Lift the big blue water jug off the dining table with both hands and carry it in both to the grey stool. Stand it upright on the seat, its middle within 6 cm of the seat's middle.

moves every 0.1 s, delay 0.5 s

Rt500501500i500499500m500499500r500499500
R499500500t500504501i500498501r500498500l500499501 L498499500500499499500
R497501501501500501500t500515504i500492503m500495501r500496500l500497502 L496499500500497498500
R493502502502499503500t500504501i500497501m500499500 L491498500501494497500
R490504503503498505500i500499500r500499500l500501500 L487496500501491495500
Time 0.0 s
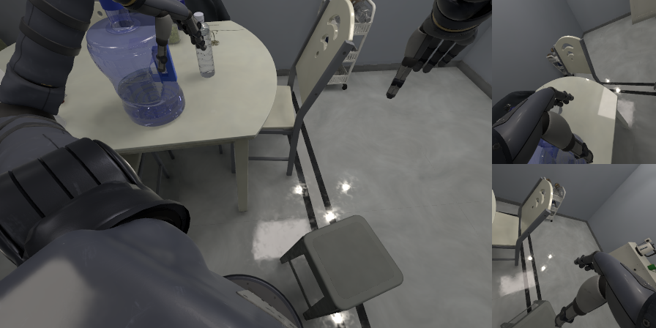C556 R576567344499600500565500576096t515488623i521606624m504606625r487607622l472604602e600523254 L465572372500600500435500424096t515512623i521394624m504394625r487393622l472396602e399577322

R487505503503498506500t500497499i500500499m500497499r500497500l500498501 L483495501501488493500
R485505504504498507500t500500499i500501499r500496500l500497501 L479495501501485492500
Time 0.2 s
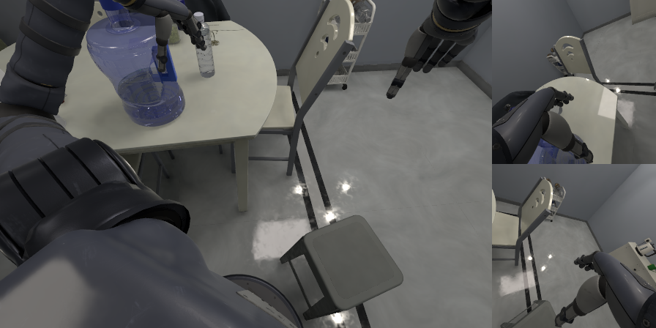C556 R576567344499600500565500576096t515489623i521605624m504606625r487606622l472604602e600523254 L465572372500600500435500424096t515512623i521394624m504394625r487393622l472396602e399577322

R483506505504498508500t500502500i500502499m500495500r500495500l500497502 L478495501501485491500
R483507505504498508500m500495500r500496500l500498501 L478494500501485491500e497513487
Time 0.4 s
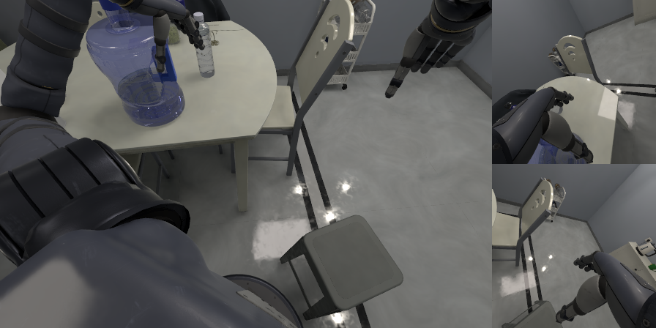C556 R575567344498600501565500576091t515496625i521601626m504604626r488603622l472602603e600523254 L464571372502600500438501422096t515512623i521394624m504394625r487393622l472396602e400578321

R483507505504498508500i500504498m500495500r500496500l500499500 L478494500501484491500e495509486
R483506504504497507500t500498500i500508498m500499500r500498500 L477495500501484491500e496509486
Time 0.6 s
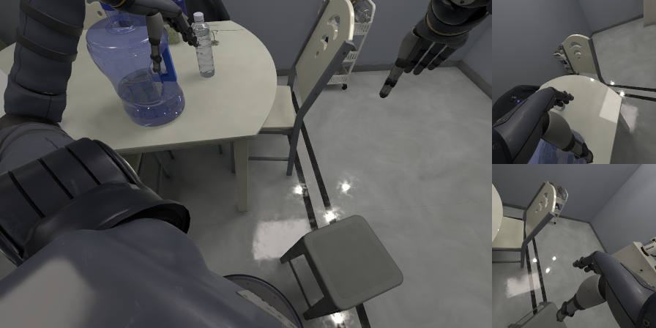C556 R573568345494600503564501577092t515494625i521598626m504604625r488603622l472602604e600524254 L461570372507600501444505417096t515512623i521394624m504394625r487393622l472396602e400581320

R483506504505497507500t500509502i500501500m500497501r500498500l500499501 L477495501502484491500e498509488
R483506505505498508500t500502499i500504498m500495500r500496500l500498501 L478494501502485491500e498508489
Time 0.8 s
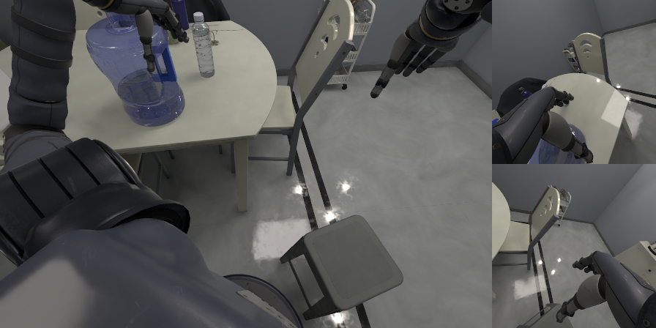C556 R569569346488599506562502578089t515494624i521595627m504601625r488600622l472598606e601526254 L456569373513599503455509411096t515512623i521394624m504394625r487393622l472396602e401585318

R484507505504498508500t500507499i500493499m500495500r500495500l500496502 L479494500501485491500e498507490
R484506505504498508500t500503498m500495500r500495500l500496502 L479495500501484491500e501507492
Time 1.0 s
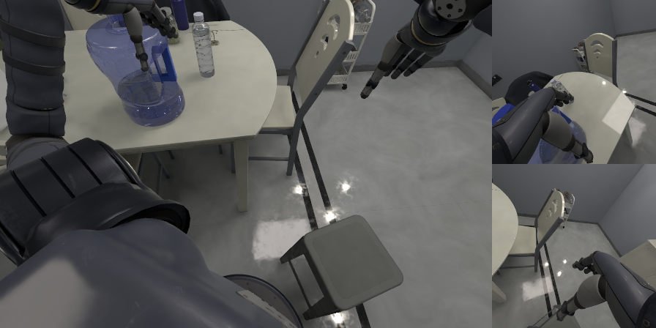C556 R565571348482598509561504579085t515497626i521595627m504598625r488597622l472597606e601528255 L451568373520598506466513407096t515512623i521394624m504394625r487393622l472396602e401588316

R483507505504498508500t500501499i500494498m500496500r500496500l500496502 L478495500501484491500e498506489
R483507505504498508500t500503500i500499499 L478494500501484491500t500499500i500501500m500501500r500501500e495502488
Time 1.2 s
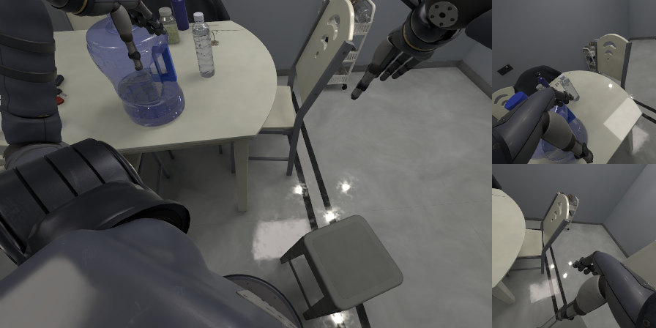C556 R561572349477597512559504581087t515495625i521598626m504597625r488596622l472596606e602530255 L446567373526596510479516403096t515512623i521394624m504394625r487393622l472396602e400590313

R482507505505497508500t500501500m500499500 L478495501501484491500e497503490
R481507506505497508500t500513500i500494501m500497500 L479496502502485491500i500501500e501506494
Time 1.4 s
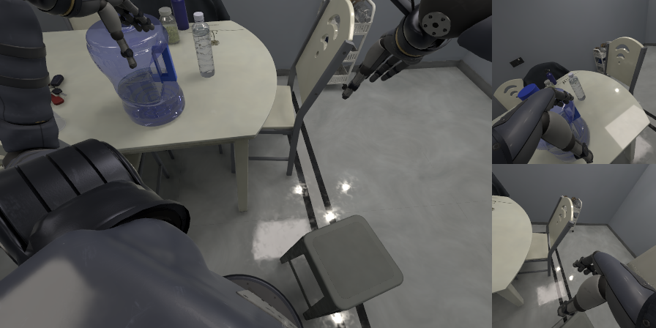C556 R557573350471595515558505582079t515501626i521597627m504593625r488593622l472595607e602533255 L442565374531594514491518402096t515512623i521394624m504394625r487393622l472396602e399592310

R479509506505497509500t500501500i500496500m500499500 L480497504501485491500m500501500r500501500l500501501e502506496
R477509507506497510500t500511500i500493500m500496500 L480497507501484491500t500498501i500502501m500503500r500503500l500502501
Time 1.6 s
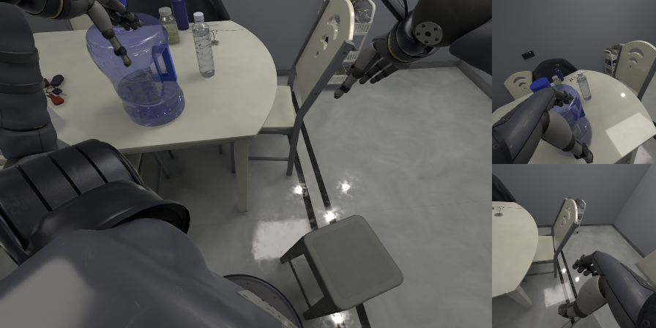C556 R553575351465592517556506583073t515503625i521592626m504591625r488590622l472592608e603535256 L437564374536591519505519402096t515512623i521394624m504394625r487393622l472396602e399594308

R475510508507497511500t500495500i500501500m500501500 L481497509501484491500i500501501m500502500r500502500
R474511508507497512500 L481499510502484491500i500502501m500502500r500502500l500501501
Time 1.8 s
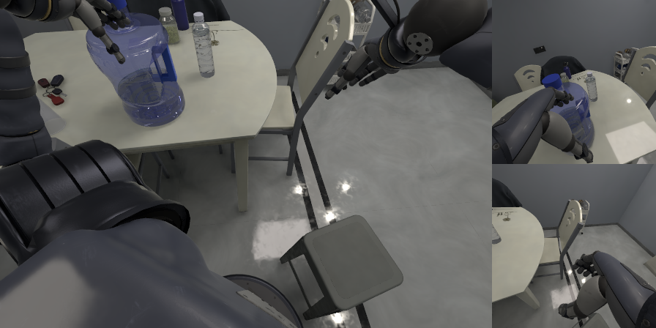C556 R549576353460589519554506584071t515504625i521591625m504589625r488589622l472590609e603538257 L433563374540589524518518403096t515511623i521395624m504394625r487394622l472396602e398595305

R473511509507496513500 L482499511502484491500
R472511509507496513500 L482499511501484491500t500498500i500499500l500499499
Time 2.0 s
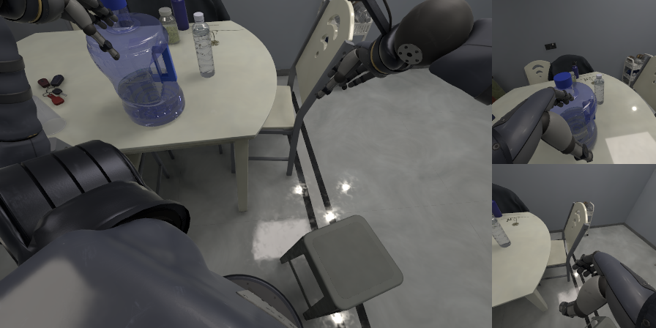C556 R544578354454586522552506585063t515510625i521588626m504587625r488589622l472590609e603541257 L428562375543585530530518406096t515511623i521396624m504395625r487394622l472396602e398596304

R472512509507496513500 L482499512501485491500t500496501i499500500m500501500r500501500l500501501
R472512509507496512500 L482499512501485491500t500488502i500504501m500503500
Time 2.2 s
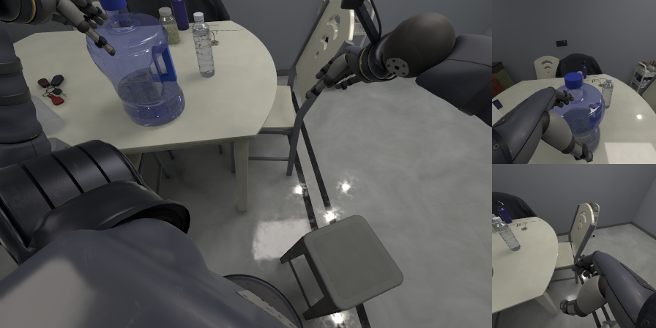C556 R539580356447581524549506587059t515512625i521585625m504586625r488589622l472590609e602545258 L424561377545582536543516411096t515510624i521396625m504396625r488396622l472397603e399597303

R474511508506497511500 L484499510501485492500t500501500i500501500m500501500
R478509507506498510500 L486499509501487493500t500503499
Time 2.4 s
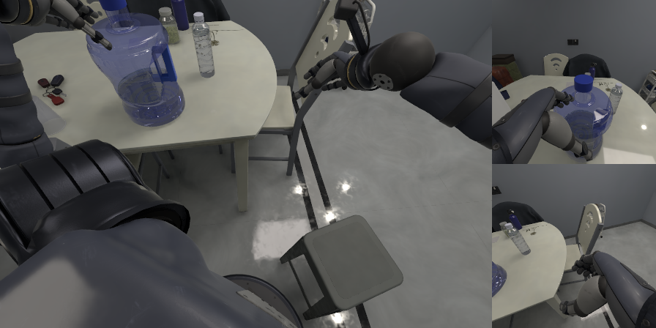C556 R533582358439574527546506588065t515507625i521588626m504587625r488589622l472590609e601550259 L420561380546578543554513417096t515509624i521398625m504397625r488397622l472397603e400598303

R483507505505498508500 L489499506501490494500
R488505503503498506500 L493499504501493496500
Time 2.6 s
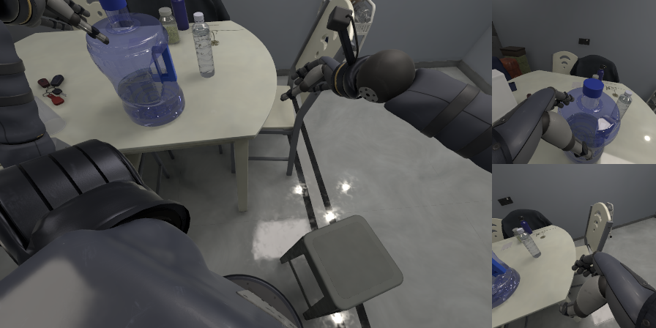C556 R526584360431566529543506590067t515506625i521588626m504588625r488589622l472590609e600556261 L415560383546575548565510424095t515508624i521398625m504397625r488397622l472399604e400599304

R493502501 L497499502
L499500501
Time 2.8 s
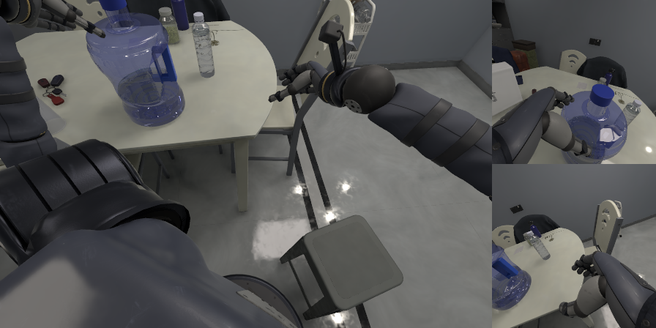C556 R520587362425559530540505592067t515506625i521588626m504588625r488589622l472590609e597562262 L412560385545571554573505432087t515502626i521400626m504399625r488398622l472399604e401599305

L500500500500499500500
hold
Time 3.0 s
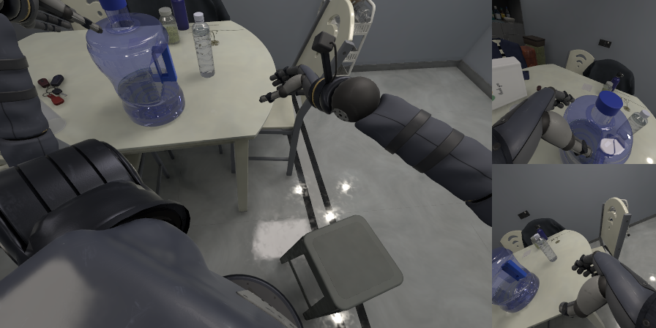C556 R515588364420552531538504592067t515506625i521588626m504588625r488589622l472590609e595568263 L409560387543569559579502439092t515506625i521399626m504399625r488398622l472399604e401599305

hold
Lt500499500i500501500m500501500r500501500l500499499
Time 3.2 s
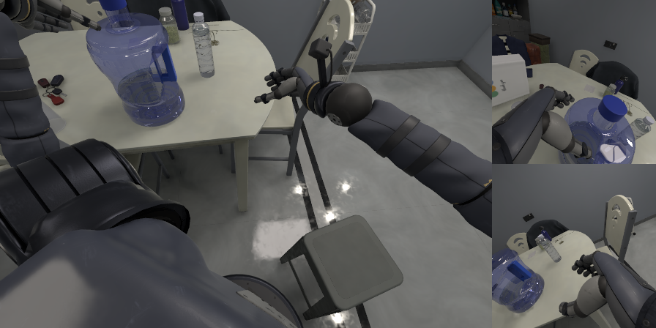C556 R513589364418548530536503593067t515506625i521588626m504588625r488589622l472590609e593571263 L407560388542567561582500443094t515507624i521399625m504399625r488398622l472399604e402599306

R499501501500500501500 L502500504t500495500i500505500m500505500r500505500l500502501
R498501501501500501500 L506501510t500494500i500505500l500505502
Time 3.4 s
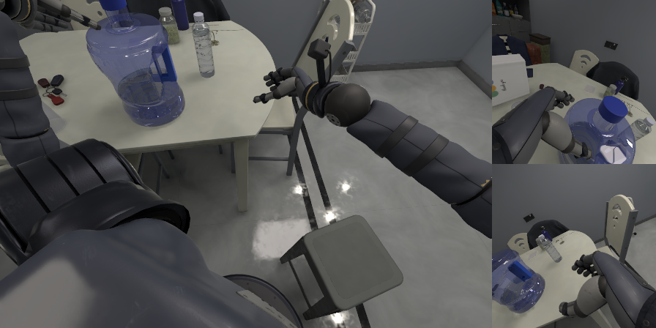C556 R512589365418548531536503593067t515506625i521588626m504588625r488589622l472590609e592571264 L407560389542567561582500443094t515507624i521399625m504399625r488398622l472399604e402599306

R497501501501500501500 L511502518t500494500i500504500m500505500r500505500l500505503e497494504
R496501501501499502500e499498502 L514503524t499494500i500504500m500505500r500505500l501505502e497491506
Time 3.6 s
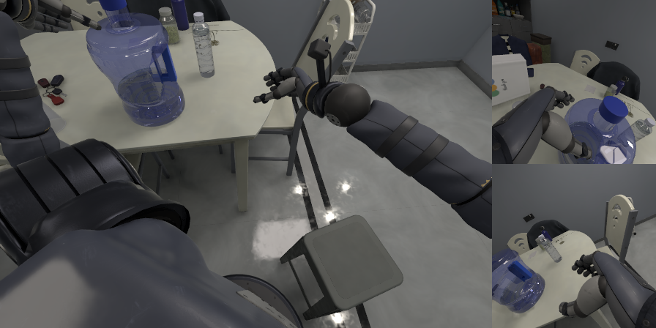C556 R512589365418548531536503593067t515506625i521588626m504588625r488589622l472590609e592571264 L407560389542567561583500444094t515507624i521399625m504399625r488398622l472399604e402599306

R495501501501499502500e498498502 L515504525t499495500i500505500m500505500r500505500l501505502e498491508
R496501501501500502500e498501501 L515504523t500495500m500505500r500505500l500501501
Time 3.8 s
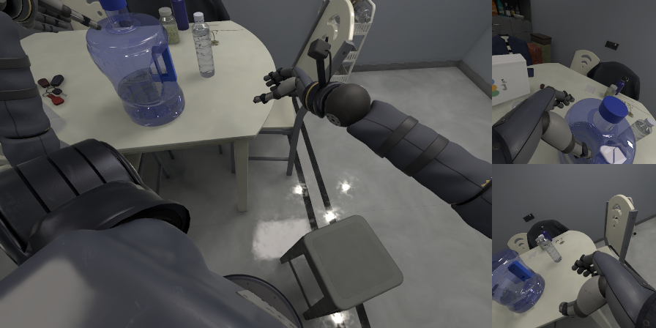C556 R512589365418548531537503593067t515506625i521588626m504588625r488589622l472590609e592571264 L407560389542567561583500444092t515507624i521400625m504399625r488398622l472399604e402599306

R496501501501500502500e498504500 L514504521t500497500i500504500m500504500r500505500l500503501
R497501501e498503500 L513503519t500489500i500504500r500503500
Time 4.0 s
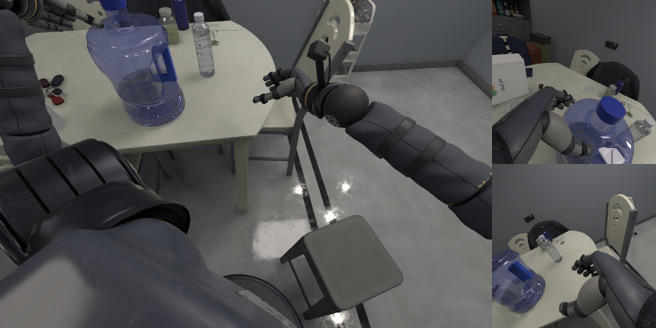C556 R512589365417547531537503593067t515506625i521588626m504588625r488589622l472590609e592572264 L409560392542567561583500444084t516502624i521404625m504403625r488402622l472402605e402598307

R498501500501499501500 L510502514t500499500i500502500m500502500l500503501
L506501509
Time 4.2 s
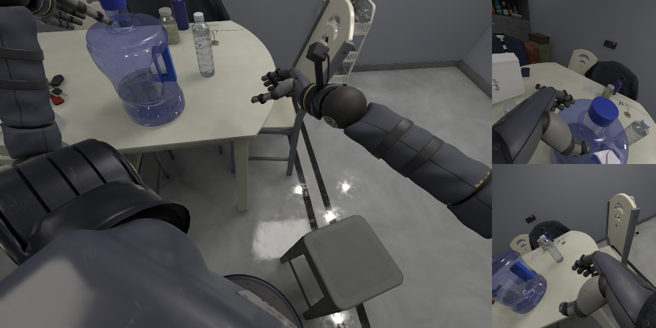C556 R511589365416546531536503593067t515506625i521588626m504588625r488589622l472590609e592572264 L412561397542567561583500444078t515499624i521406625m504406625r488405622l472405607e401596308

L503501504
hold
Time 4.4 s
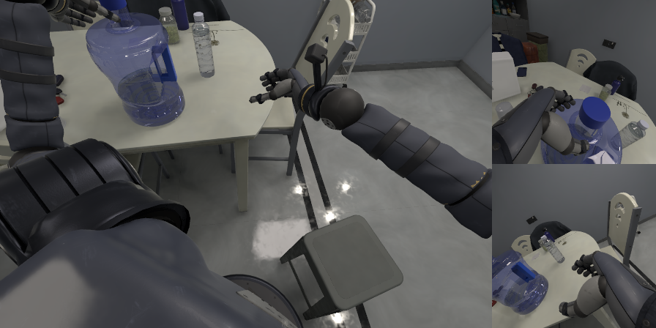C556 R510590365416544531536503593067t515506625i521588626m504588625r488589622l472590609e591572264 L416562402542567561583500444072t515496624i521409625m504409625r488408622l472406607e401594310

hold
L500500499t500495500i500504500m500504500r500504500l500506501
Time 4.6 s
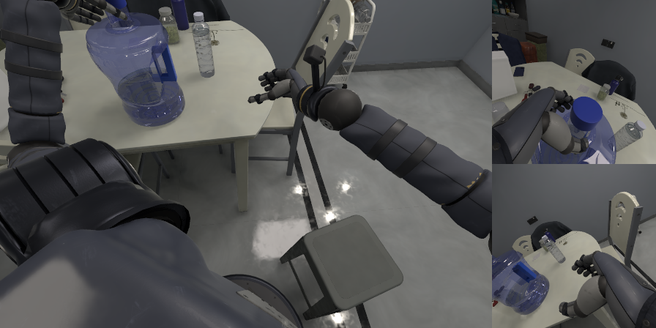C556 R509590366415543531535503593067t515506625i521588626m504588625r488589622l472590609e591573264 L418563406542567561583500444065t515491624i521411625m504411625r488411622l472409608e400592312

Li500505500m500505500r500505500l500508501
Lt500495500m500505500r500505500
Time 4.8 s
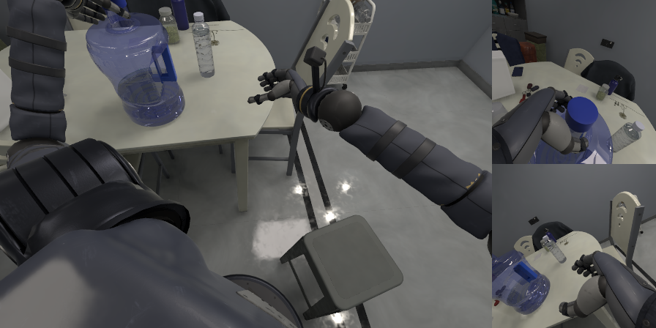C556 R509590366415543531535502594067t515506625i521588626m504588625r488589622l472590609e591573264 L419563408542567561583500444067t515493624i521411625m504411625r488411622l472409608e400591313

Lt500495500i500505500m500505500r500505500l500505500
Lt500496500i500505500m500505500r500505500l500504500
Lt500496500i500505500m500505500r500505500l500504500
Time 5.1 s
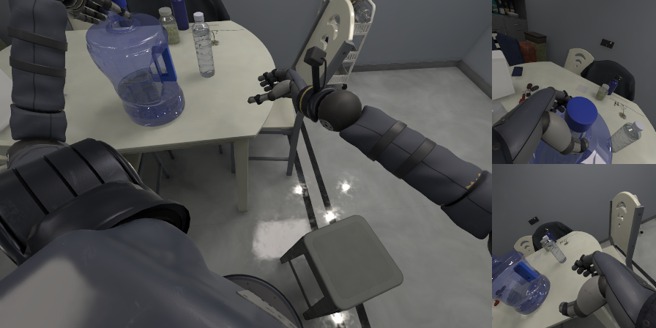C556 R509590366415543531535502594067t515506625i521588626m504588625r488589622l472590609e591573264 L419563408542567561583500444067t515494624i521412625m504412625r488411622l472411609e401591313

Lt500496500i500505500m500505500r500505500l500504500
Lt500496500i501500500m499500500r500505500l500504500
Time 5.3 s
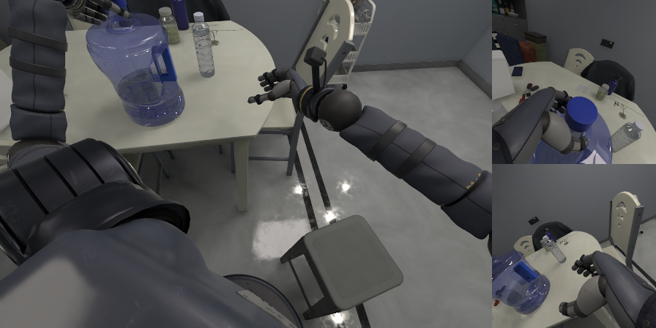C556 R509590366415543531535502594067t515506625i521588626m504588625r488589622l472590609e591573264 L419563408542567561583500444060t515490624i521415625m504415625r488414622l472416609e401591313

Lt500501500i500501500m500501500r500505500l500502500
Lt501483498i500509499m500505499
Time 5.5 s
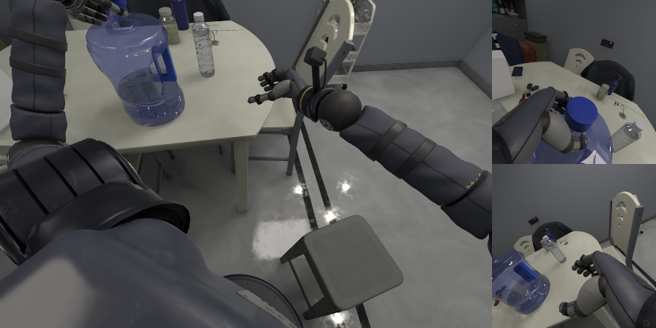C556 R509590366415543531535502594067t515506625i521588626m504588625r488589622l472590609e591573264 L419563408542567561583500444055t515488624i521418625m504418625r488417622l472419609e401591313

Lt503467491i499519496m500511497
Lt504456484i499526494m500514496
hold
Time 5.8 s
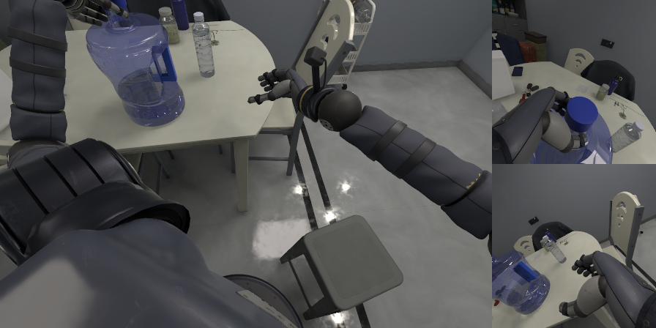C556 R509590366415543531535502594067t515506625i521588626m504588625r488589622l472590609e591573264 L419563408542567561583500444050t515486624i521420626m504420625r488421622l472422609e401591313

Lt504456483i500528493m501516496r500503500l500502500
hold
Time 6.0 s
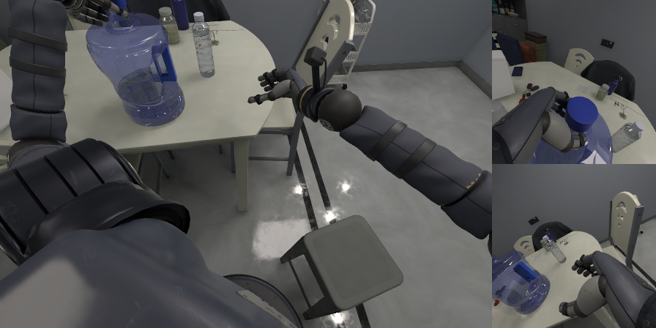C556 R509590366415543531535502594067t515506625i521588626m504588625r488589622l472590609e591573264 L419563408542567561583500444051t515485624i521420626m504420626r488424622l472424609e401591313

Lr500506499
hold
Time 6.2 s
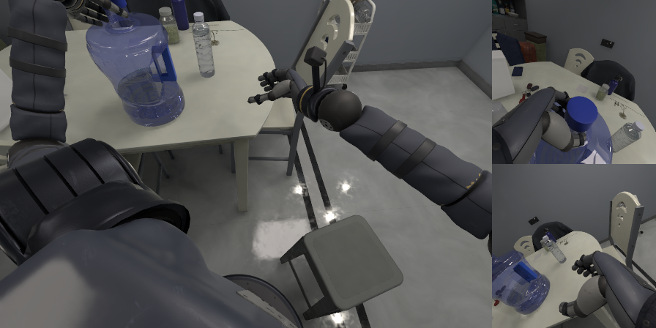C556 R509590366415543531535502594067t515506625i521588626m504588625r488589622l472590609e591573264 L419563408542567561583500444047t515483624i521421625m504420625r488426622l472424609e401591313

Lr500506499
L500498501
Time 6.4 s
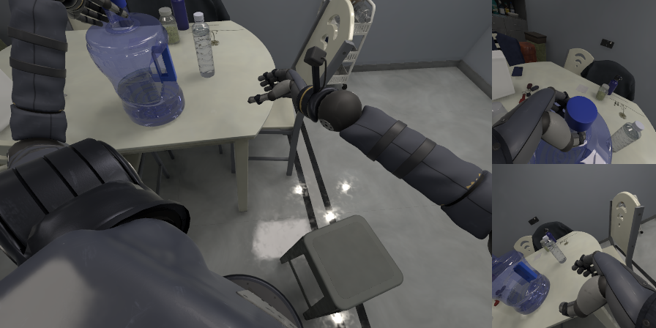C556 R509590366415543531535502594067t515506625i521588626m504588625r488589622l472590609e591573264 L419563408542567561583500444046t515481624i520421625m503421625r488426622l472424609e401591313

L501496501
R499500501 L505493499501502500500
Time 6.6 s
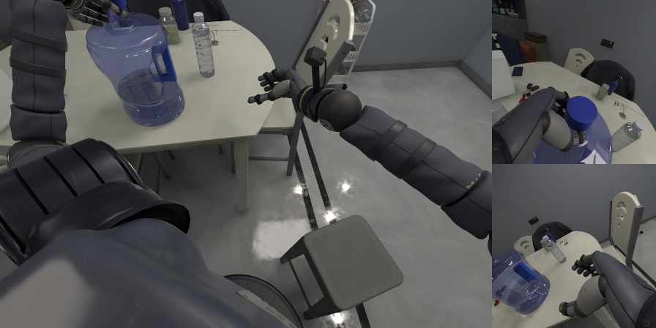C556 R509590366415543531535502594067t515506625i521588626m504588625r488589622l472590609e591573264 L419563408542567561583500444046t515481624i521421625m504421625r488427622l472426609e401591313

R498500501500500501500 L511491496501503500500
R498501501 L520489491501505500500
R499501499501500502500 L529488485501507500500
R498500498502499503500 L535490480501509500500
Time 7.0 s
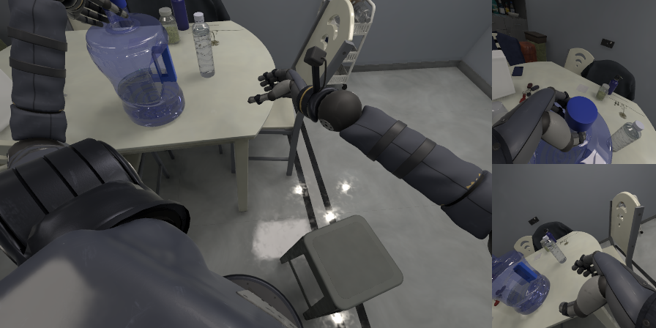C556 R509590366415543531535502594067t515506625i521588626m504588625r488589622l472590609e591573265 L419563408542567561583500444046t515482624i521421625m504421625r487428622l472426609e401591313

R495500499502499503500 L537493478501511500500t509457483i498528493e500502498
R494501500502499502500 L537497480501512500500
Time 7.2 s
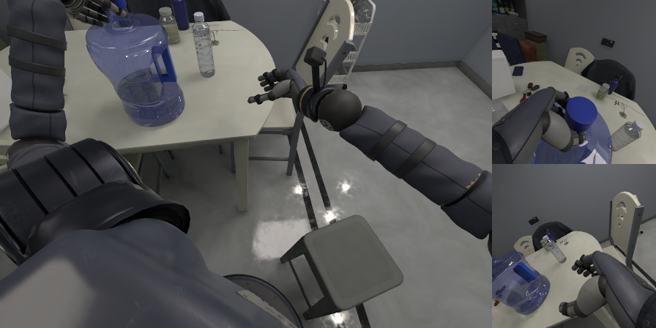C556 R509590366415543531535502594067t515506625i521588626m504588625r488589622l472590609e591573264 L420563407542568560582499443046t514481624i521421625m504421625r487428622l472426609e401591313

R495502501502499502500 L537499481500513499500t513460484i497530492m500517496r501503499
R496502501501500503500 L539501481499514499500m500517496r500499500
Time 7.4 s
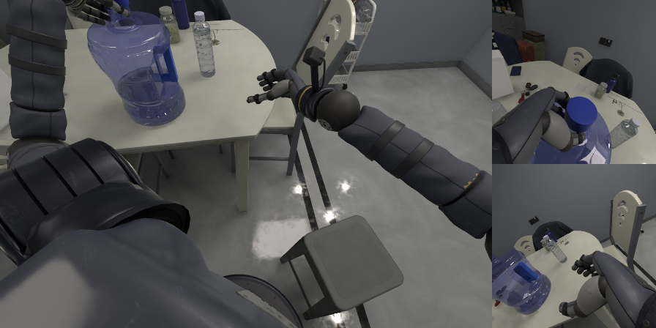C556 R509590366415542531535503594067t515506625i521588626m504588625r488589622l472590609e591573264 L423562405544568559581499441046t513481624i522421625m504420625r487427622l472426609e402590313

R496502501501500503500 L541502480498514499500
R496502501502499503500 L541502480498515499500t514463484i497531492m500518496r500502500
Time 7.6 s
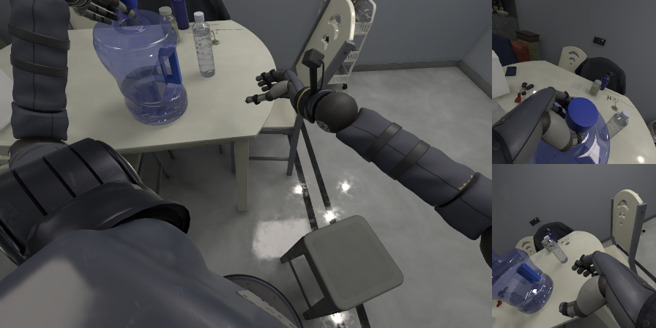C556 R508591366414540531534502594067t515506625i521588626m504588625r488589622l472590609e590575264 L429560402547567557577500436045t511480624i523421625m504420625r487427622l472426609e401591314

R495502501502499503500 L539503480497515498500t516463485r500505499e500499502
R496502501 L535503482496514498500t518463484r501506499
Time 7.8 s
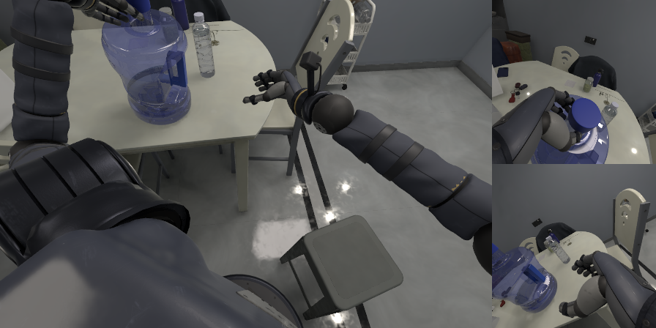C556 R506591367413539530534501594067t515506625i521588626m504588625r488589622l472590609e588576265 L437560398551567554572501430041t509476623i523420625m504421625r487430621l472426609e401591313

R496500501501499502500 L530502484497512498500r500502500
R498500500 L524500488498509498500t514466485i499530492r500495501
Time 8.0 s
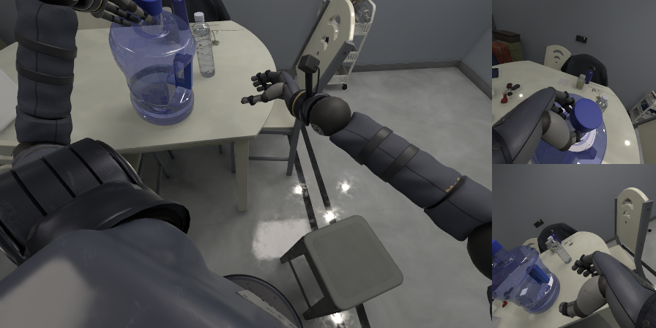C556 R505591367412537531533501594067t515506625i521588626m504588625r488589622l472590609e587578265 L444559394555567550565502424040t509476623i523420625m504421625r488430621l472426609e402592313

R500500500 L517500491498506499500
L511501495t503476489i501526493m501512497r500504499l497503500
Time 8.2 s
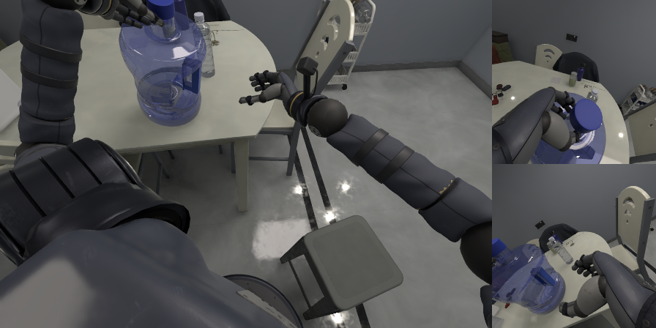C556 R503592367411534530533500595067t515506625i521588626m504588625r488589622l472590609e586579265 L452559390559567545558504418040t508476623i523421625m504421625r487429621l472426609e403592314

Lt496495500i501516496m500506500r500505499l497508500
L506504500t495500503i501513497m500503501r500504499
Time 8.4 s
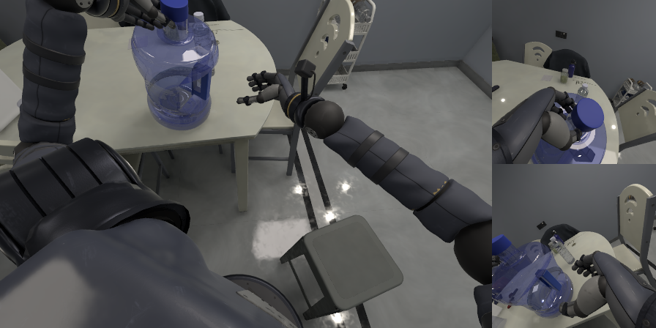C556 R502592368411533530532500595067t515506625i521588626m504588625r488589622l472590609e585580265 L459559387564567538550502413038t512474623i521421625m504421625r488433620l473426609e402591314

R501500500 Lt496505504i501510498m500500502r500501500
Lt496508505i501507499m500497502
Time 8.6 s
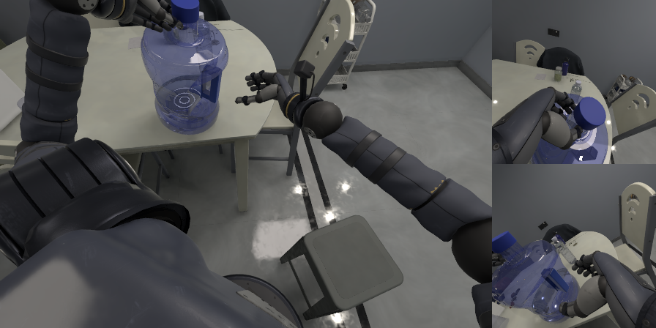C556 R501592368410531530531500595067t515506625i521588626m504588625r488589622l472590609e585580266 L463559384566567534544502410021t516463620i519425625m504429624r488432621l475427609e403591315

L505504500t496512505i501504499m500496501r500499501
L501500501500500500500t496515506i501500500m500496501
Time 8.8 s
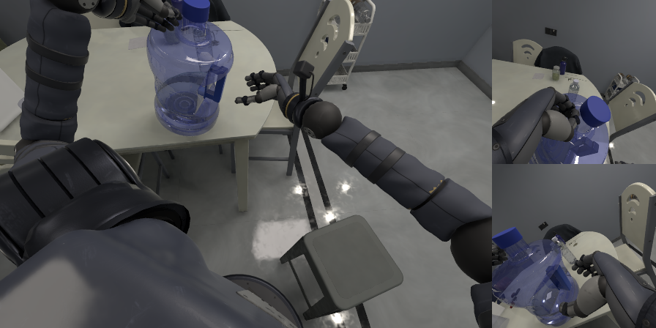C556 R501592368410531530531500595067t515506625i521588626m504588625r488589622l472590609e584580266 L464558383567567533543502410000t524444612i519437622m504439621r488430621l476428609e403591316

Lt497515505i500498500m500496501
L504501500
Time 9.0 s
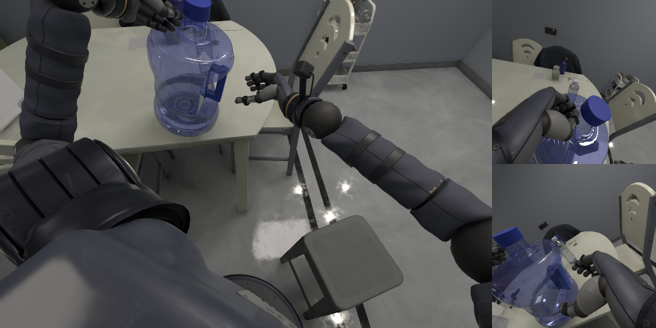C556 R501592368410531530532500595067t515506625i521588626m504588625r488589622l472590609e584580266 L465558383567567533543501410000t522445614i520438623m504442622r488434620l476434609e403591316

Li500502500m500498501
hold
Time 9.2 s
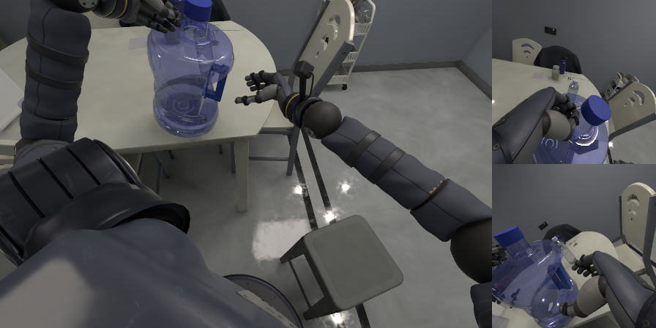C556 R501592368410531530532500595067t515506625i521588626m504588625r488589622l472590609e584580266 L465558383567567533543501410000t520448616i520439624m504441623r488435620l477437608e403591316

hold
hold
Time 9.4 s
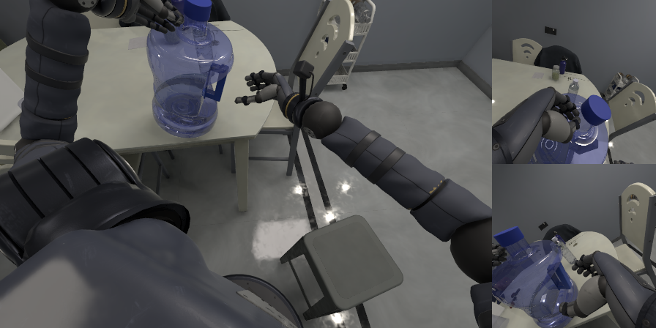C556 R501592368410531530532500595067t515506625i521588626m504588625r488589622l472590609e584580266 L464558383567567533543501410004t517457620i520438624m504438623r488434621l476436609e403591316

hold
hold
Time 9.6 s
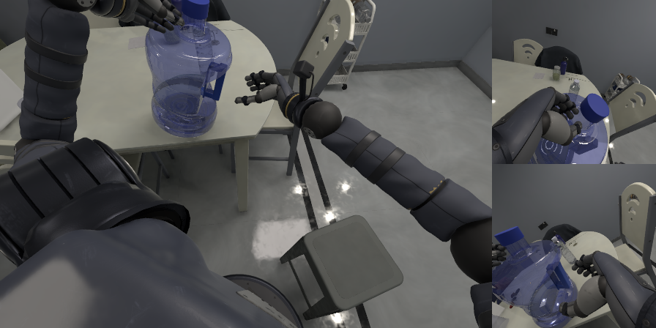C556 R501592368410531530532500595067t515506625i521588626m504588625r488589622l472590609e584580266 L464558383567567534544501410016t516465622i520433625m504436624r488434621l474436609e403591316

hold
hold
